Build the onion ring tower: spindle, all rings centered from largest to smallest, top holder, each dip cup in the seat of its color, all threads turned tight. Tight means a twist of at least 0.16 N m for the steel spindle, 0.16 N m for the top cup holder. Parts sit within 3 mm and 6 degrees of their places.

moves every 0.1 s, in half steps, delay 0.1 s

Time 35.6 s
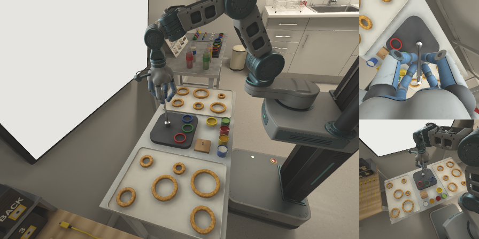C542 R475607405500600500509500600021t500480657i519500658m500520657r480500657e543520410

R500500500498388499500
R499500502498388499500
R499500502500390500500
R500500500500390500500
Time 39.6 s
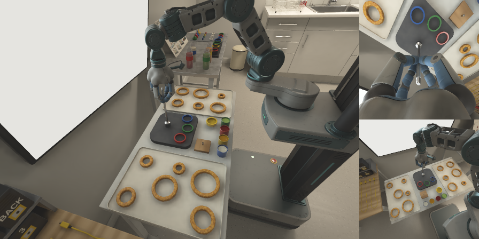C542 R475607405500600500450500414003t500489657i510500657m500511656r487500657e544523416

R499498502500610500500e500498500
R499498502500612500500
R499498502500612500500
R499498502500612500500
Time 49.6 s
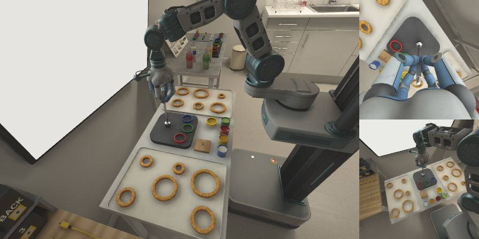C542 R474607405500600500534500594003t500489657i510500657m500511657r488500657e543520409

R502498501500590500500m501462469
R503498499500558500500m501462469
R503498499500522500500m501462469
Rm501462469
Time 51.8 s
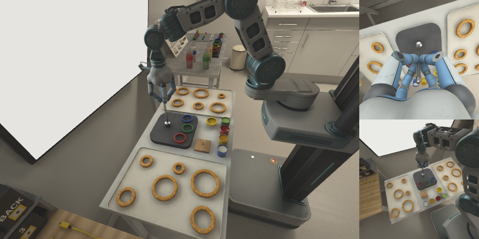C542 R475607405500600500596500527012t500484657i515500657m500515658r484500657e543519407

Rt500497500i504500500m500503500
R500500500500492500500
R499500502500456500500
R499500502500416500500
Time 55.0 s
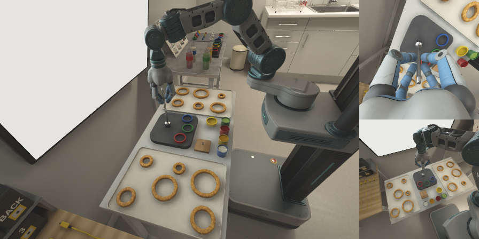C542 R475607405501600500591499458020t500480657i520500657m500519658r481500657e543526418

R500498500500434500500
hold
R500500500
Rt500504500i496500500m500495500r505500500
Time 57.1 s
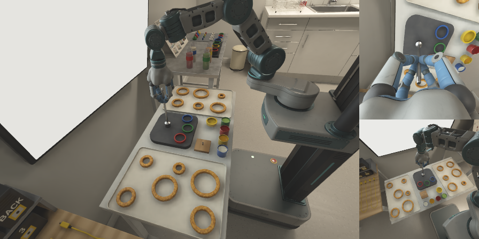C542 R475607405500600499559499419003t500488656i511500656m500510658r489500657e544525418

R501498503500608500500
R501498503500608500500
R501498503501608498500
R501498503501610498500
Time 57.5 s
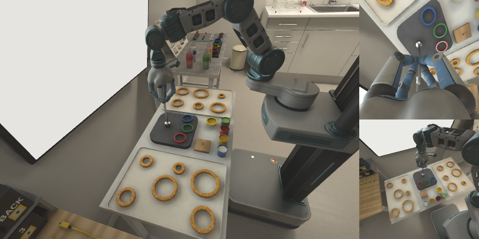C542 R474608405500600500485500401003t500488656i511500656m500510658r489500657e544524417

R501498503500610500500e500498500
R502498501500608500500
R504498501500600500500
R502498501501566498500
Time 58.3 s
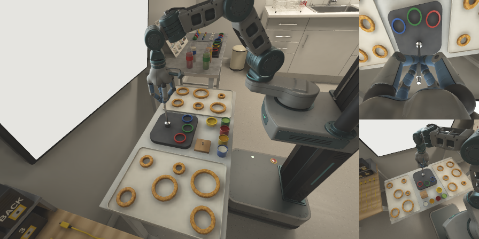C542 R474608405500600500406500467003t500488656i511500656m500510658r489500657e543523415

R504498501500588500500
R504496501498608499500
R502496501499610497500
R502496501501610498500
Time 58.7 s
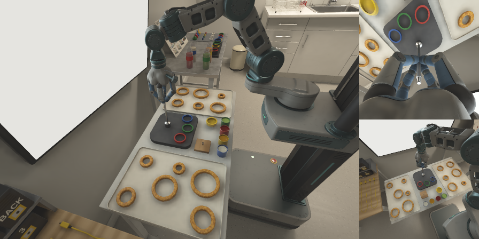C542 R474608405499600500401500516003t500488656i511500656m500510658r489500657e543522415

R503496499500610500500
R503496499500610500500
R503496499500610500500
R503496499500610500500
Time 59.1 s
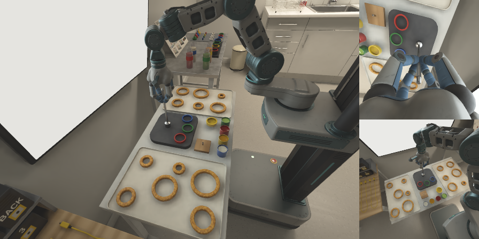C542 R474608405500600500443500582003t500488656i511500656m500510657r489500657e543521412

R503496499500610500500
R503496499500610500500e499498496
R501496498500610500500
R499496497500612500500
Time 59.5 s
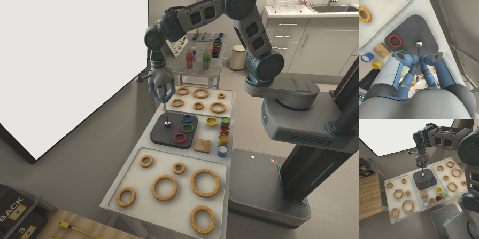C542 R475608405500600500518500598003t500487656i512500657m500509657r490500657e543520410

R499496497499612502500t500524485i464500472m500465472r533500474
R496496499499612502500
R496496501500604500500
R494498500500568500500t500525484i464499472m500467473r532499475
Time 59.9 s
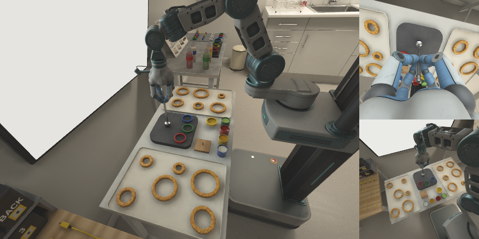C542 R475608405500600500583500556003t500486657i512500657m500508656r491500656e543519408

Ri463499471r531499475
R495498502501506503500i464499471r532499475
Ri464499472r532499475
R496498501i464498472r532498475
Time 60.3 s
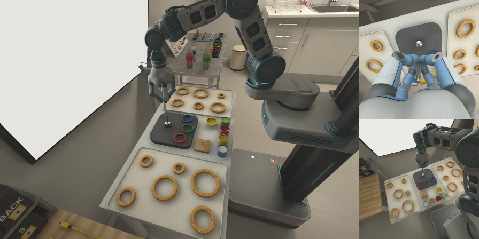C542 R475608405500600500596500529003t500486657i512500657m500508657r491500656e543519407

R495498502500502500500i464498471m500467474r532498475
Ri464498471r532498475
Ri464498471r532498475
Rt500517489i475498483m501477483r522498485
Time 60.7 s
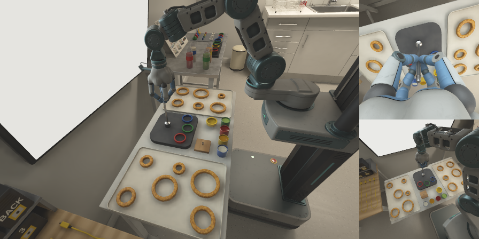C542 R475608405501600500596499529003t500486657i512500657m500508656r491500656e543519407

Rt500489503i500498499m501505501r494498501
Rt500441506i553499507m500560508r439499508
Rt500404490i591500495m500597494r398500490
R498500499t500419482i597500481m500594483r403500479
Rt500453477i560500478m500560476r445500478
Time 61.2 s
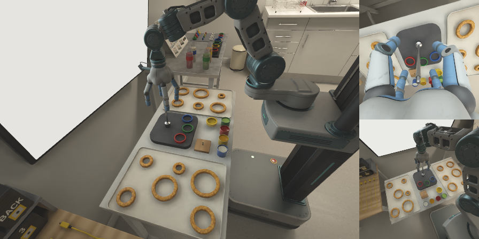C542 R475607405500600500596500528148t500409658i575500663m500576662r419500661e543519407

Rt500480486i530500481m500531481r475500483
Ri513500490
Rt500497498
R503498497501496503500i503500498
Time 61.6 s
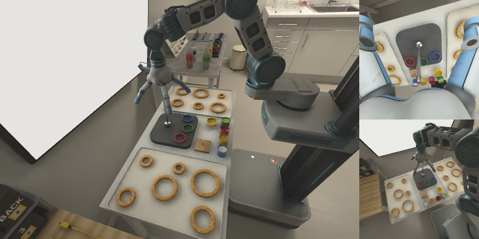C542 R475607405500600500596500528160t500379640i619500641m500620641r382500642e543519407

R505494491502490505500
R507490479504482508500t500501501i499500500m500499500r498500499
R508486471503474510500i499500501m500499500
R512482466504470512500t500501501i498500502m500498502r503500502
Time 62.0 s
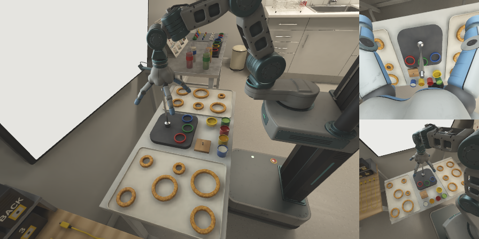C542 R476606402496600501593503537160t500379640i619500641m500618641r381500641e546517406

R513482462505468515500t500504503i495500504m500495504r508500506
R515482459505464515500t500501500i498500502m500497502r501500501
R514484456503464516500t500504503i492500505m500491506r506500504
R514486456501464515500t500500499i500500499m500500499r500500499
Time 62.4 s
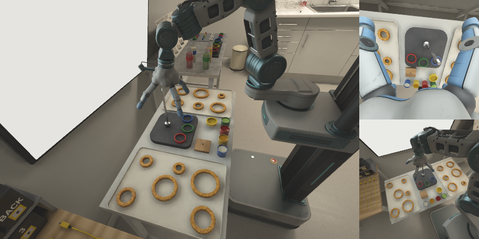C542 R478602394485599503580510559160t500382642i617500643m500614644r385500644e554513403

R516488457501464515500t500505504i493500504m500493504r509500505
R516490457499464515500t500501500i501500499m500501499r499500499
R516492455498466516500t500502501i501500499m500503498r497500498
R516496457496466516500t500501500i501500498m500504497r497500497
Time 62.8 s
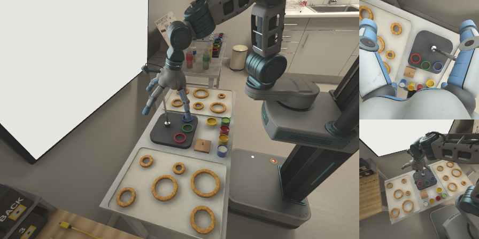C542 R481600385474596497560519578160t500385644i613500645m500611646r388500646e562511403

R518498455496464516500i500500499r499500499
R519502458495464515500t500501501i499500501m500498501r502500501
R520506456493464514500t500505503i494500504m500491505r507500504
R521512459493466514500t500501501i496500503m500498502r503500502
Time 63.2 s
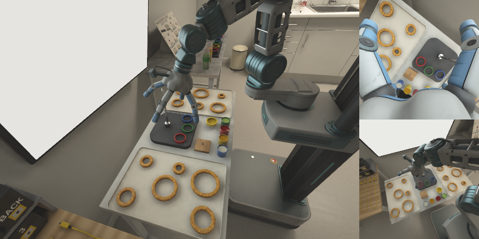C542 R484600375465593487536526590160t500386644i613500645m500612645r387500645e569509404

R522516457491464514500t500505503i491500505m500493504r508500505
R524520458491464514500t500501501i501500500m500502499r499500500e503502520
R523524459489464513500
R522526461490464511500t500501500i503500498m500502499r498500499
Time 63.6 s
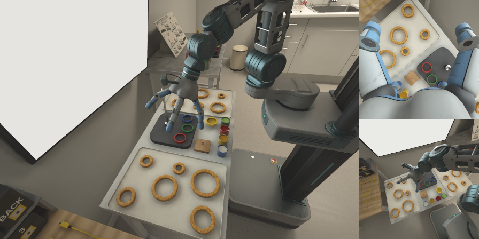C542 R489603366461588472508534594160t500390647i608500648m500608648r392500648e571509407

R523526459488464510500
R524526458488466510500t500503502i495500503m500497502r503500502
R525526460486466510500t500505503i490500505m500492504r508500504
R525526460486464510500t500499500i497500502m500497502r504500502
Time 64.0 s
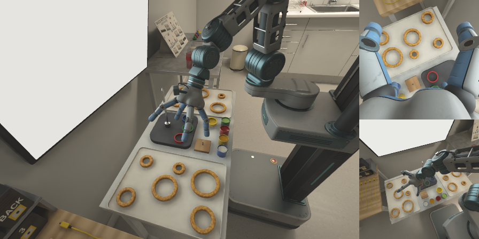C542 R494609356463582455481541589160t500392648i607500649m500608648r392500648e568510409

R524526462484464509500t500505503i490500505m500488506r512500506
R524526462485464507500t500499500i501500500m500501500r499500500
R524526464485464505500t500507503i492500504m500492504r508500504
R524526464483464505500t500499500i503500499m500503499r497500499
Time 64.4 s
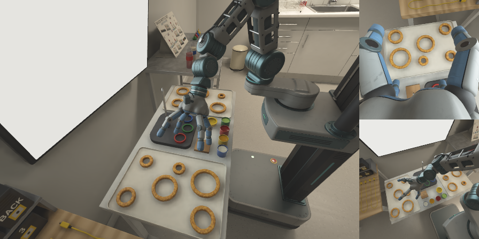C542 R499614348473574439456547577160t500395650i601500652m500601652r399500652e559512410

R524526464483464505500t500504502i495500502m500495502r505500502
R525526465484464503500t500498499i503500499m500502499r497500499
R525526466482464502500t500505502i492500504m500492504r507500504
R524526468483464500500t500499500i502500500m500502500r498500500
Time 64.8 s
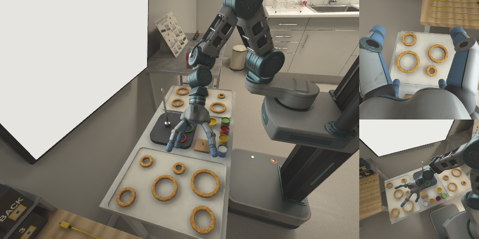C542 R505619339488566426437553557160t500397651i599500653m500599653r400500653e547519409

R523526470483464500500t500507503i490500504m500490504r510500504
R524526468484464498500t500498499i504500498m500504498r496500498
R523526470484464498500t500499500i497500502m500497502r503500502
R520524473484466496500i500500501m500500501r500500501
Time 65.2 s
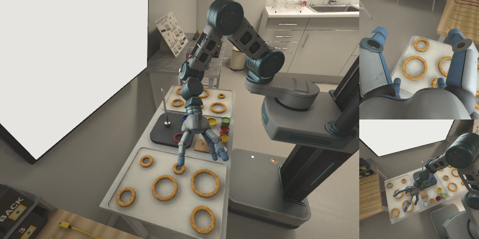C542 R510624332509557418425558532160t500400652i596500655m500596655r404500655e534531408

R520520475486470497500t500500501i501500500m500500501r500500501
R516518480489476496500t500501501i504500498m500504498r496500498
R510514484491482497500i505500497m500505497r495500497
R507508492494488498500m500504498
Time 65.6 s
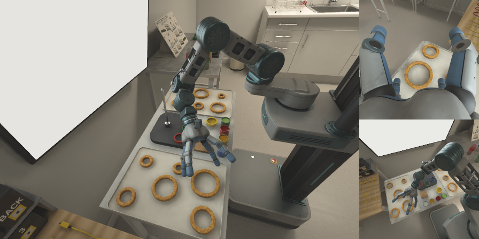C542 R514628328527549417422562511160t500399653i598500655m500598655r402500655e525543405

R503504497i502500499r498500499
hold
hold
hold
hold
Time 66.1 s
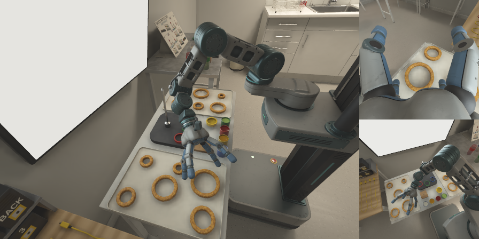C542 R515629327530547417422562507160t500399653i601500653m500601653r399500653e523546404

R498500499
hold
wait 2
R503506491
R507516481
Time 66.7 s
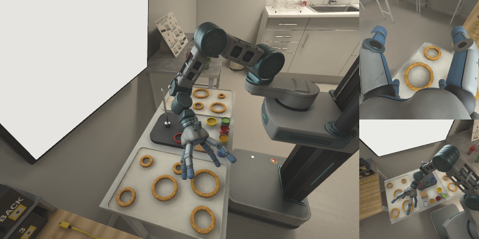C542 R515629327530547417422562507160t500399653i601500653m500601653r399500653e523546404

R509528474
R509534476
R505530487
R502524494t500505503i495500503m500494503r506500503
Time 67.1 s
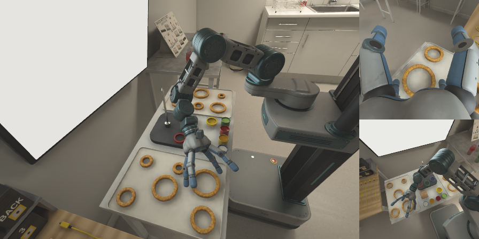C542 R517635322531547417422562507160t500399653i601500653m500601653r399500653e521550400

R500516500t500512504i489500504m500488504r512500504
R500510500t500511504i489500504m500488504r512500504
R500506500t500511502i491500502m500489502r509500502
R500506500t500513501i486500501m500496501r502500501
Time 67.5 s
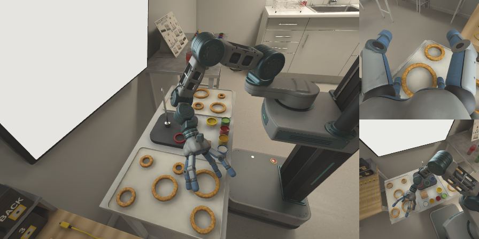C542 R517638322530547417422562507160t500410657i591500657m500591657r409500657e520553399

Rt500512500i488500500m500499501
Rt500504500i496500500m500497501r503500501
Rt500496500i502500501m500493502r507500502
Rr507500502
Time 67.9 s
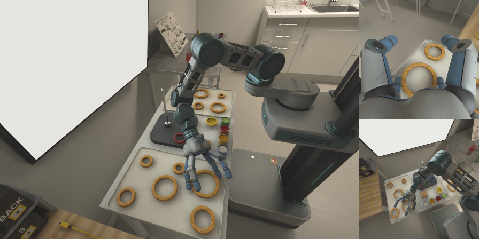C542 R517639322530547417422562507149t500422658i580500658m500590657r409500657e520553399

Rm500493502
hold
hold
R500488500
R499470502
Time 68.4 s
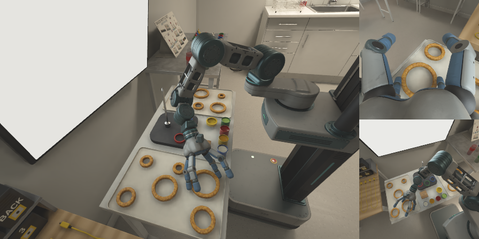C542 R517639322530547417422562507153t500417658i582500659m500589657r410500657e520553399

R494444511498506499500
R486426527498512499500
R475418546500520500500
R465420562500526500500
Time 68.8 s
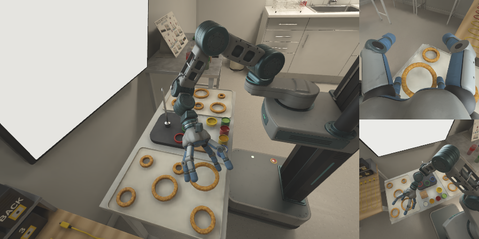C542 R514626325525547415423563511153t500417658i582500659m500589657r410500657e524545402

R458424570500530500500
R457426572500532500500
R457428572500532500500
R457426572498530499500
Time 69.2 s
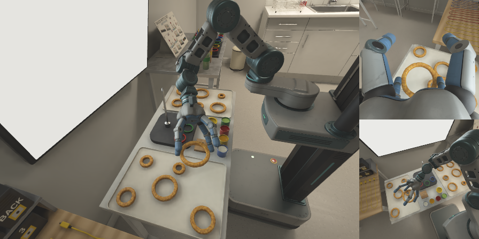C542 R505610340506547412427562529153t500417658i582500659m500589657r410500657e534530415

R457426572498530499500
R457426572500532500500
R457428572500532500500
R458428570500530500500
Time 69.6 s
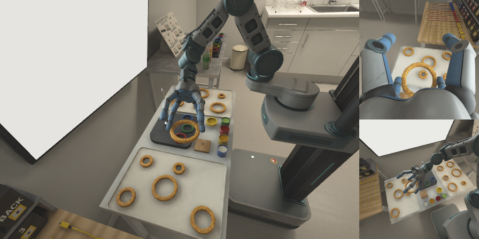C542 R496595355485547413436562545153t500417658i582500659m500589657r410500657e547520425

R455426571500530500500e564474529
R458426570499532502500
R459428572499532502500
R457434574500532500500
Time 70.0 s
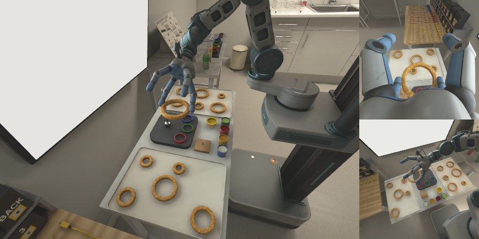C542 R486580370466547419448563558153t500417658i582500659m500589657r410500657e561514430

R452446581500534500500
R451460589499536502500
R456480588499536502500
R462500582500532500500
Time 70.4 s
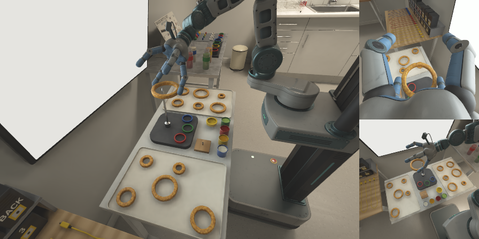C542 R476569388447547429464563569153t500417658i582500659m500589657r410500657e569511433

R472512566500524500500
R481514546500516500500
R489510524502510501500
R495504507502504501500
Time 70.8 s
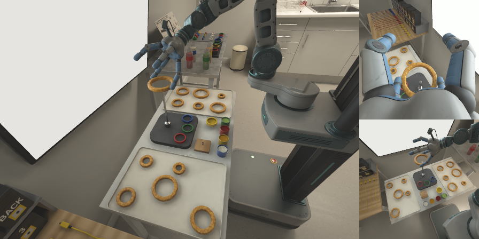C542 R470571401437547438475563574153t500417658i582500659m500589657r410500657e571511435

R500500500
hold
hold
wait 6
R502516501
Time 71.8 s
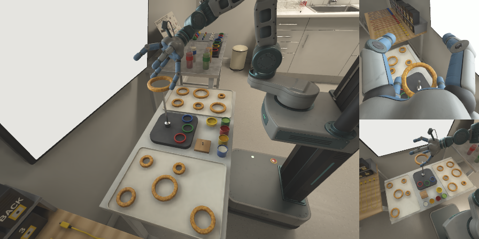C542 R470572401436547439475562574153t500417658i582500659m500589657r410500657e571511435

R504534501
R506556502
R506574502
R503590503
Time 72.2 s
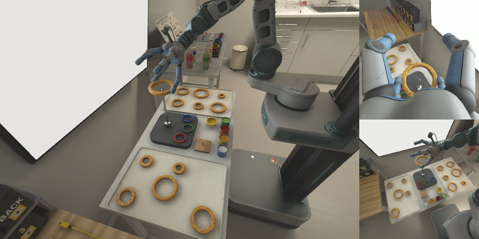C542 R471578401436547439475562574153t500417658i582500659m500589657r410500657e569512436

R499598502
R500600500
R500600500
R502600501
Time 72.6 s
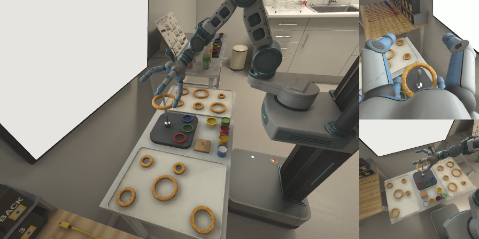C542 R471598401436547439475562574153t500417658i582500659m500589657r410500657e557518441

R502600501
R502598501
R500592500
R500576500
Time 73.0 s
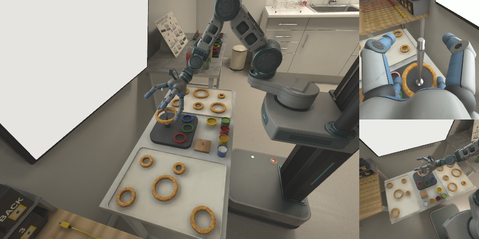C542 R471619401436547439475562574153t500417658i582500659m500589657r410500657e544530446

R502560501
R502540501
R500526500
hold
